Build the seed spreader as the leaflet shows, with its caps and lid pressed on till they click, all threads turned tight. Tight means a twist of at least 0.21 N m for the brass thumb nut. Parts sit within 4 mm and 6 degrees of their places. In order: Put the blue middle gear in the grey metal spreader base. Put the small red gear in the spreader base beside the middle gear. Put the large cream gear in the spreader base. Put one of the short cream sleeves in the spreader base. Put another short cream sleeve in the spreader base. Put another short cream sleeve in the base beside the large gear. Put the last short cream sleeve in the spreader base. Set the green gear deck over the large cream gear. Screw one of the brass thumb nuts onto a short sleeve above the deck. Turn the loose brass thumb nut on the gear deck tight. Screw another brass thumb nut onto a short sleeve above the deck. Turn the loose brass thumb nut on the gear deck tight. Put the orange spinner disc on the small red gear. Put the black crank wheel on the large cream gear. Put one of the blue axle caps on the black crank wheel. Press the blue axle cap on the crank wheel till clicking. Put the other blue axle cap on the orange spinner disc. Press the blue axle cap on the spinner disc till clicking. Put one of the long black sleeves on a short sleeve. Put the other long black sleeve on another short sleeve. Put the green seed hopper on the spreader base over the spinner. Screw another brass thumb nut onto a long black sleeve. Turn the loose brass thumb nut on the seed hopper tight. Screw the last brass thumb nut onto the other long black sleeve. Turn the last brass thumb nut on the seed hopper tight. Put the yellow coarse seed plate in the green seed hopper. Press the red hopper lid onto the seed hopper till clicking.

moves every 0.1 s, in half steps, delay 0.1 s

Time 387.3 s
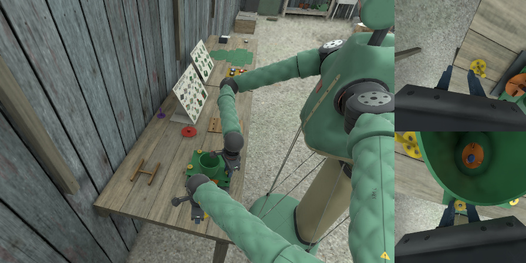C541 R544709409500600501480499598025e558659534 L507709353500600501506499600036e580608260

R504498500498530499500
hold
R502498501500504500500
R502498501500506500500
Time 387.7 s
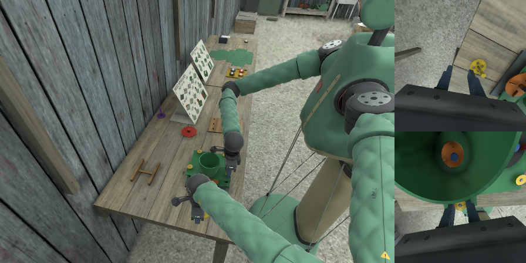C541 R544709409500600500509500600025e561664533 L507709353500600501506499600036e580609260

R502498501500518500500
R502498501500530500500
R502498501500526500500
hold
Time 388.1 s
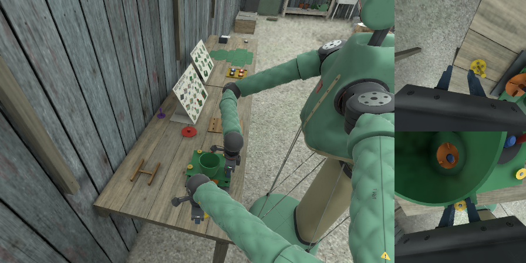C541 R544709409500600500521500598027e562666533 L507709353500600501506499600036e580609260

hold
R504498500499502502513
hold
hold
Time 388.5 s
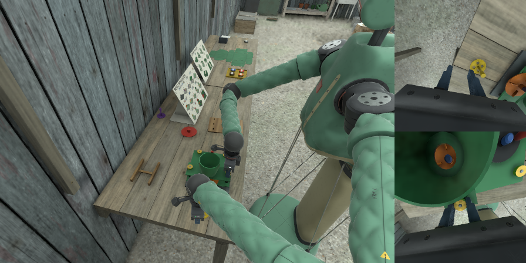C541 R544709409500600500523500597030e562666533 L507709353500600501506499600036e580609260

R502498501500502500500
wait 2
R504496502
hold
R504494502
